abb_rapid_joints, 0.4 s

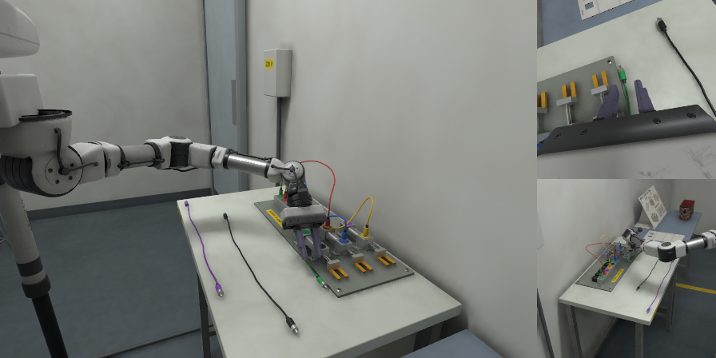R joints -45 83 96 85 -125 -63 -111, 789 -134 907, -10 -69 -71, -99 12 1, 28. Torso joints 675. Base. Camera 431 -699 1335, 37 87 -33, 92 -38 1
MoveAbsJ [-45.0,83.3,95.8,85.1,-125.1,-62.8,-111.4], vmax, fine, tool0;
g_MoveTo 28.5;
Set_torso [675.4];
Set_base [0.0,0.0,0.0];

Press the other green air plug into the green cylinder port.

MoveAbsJ [-44.7,83.1,96.4,86.0,-124.1,-60.6,-113.4], vmax, fine, tool0;
g_MoveTo 24.5;
Set_base [0.0,0.2,0.0];
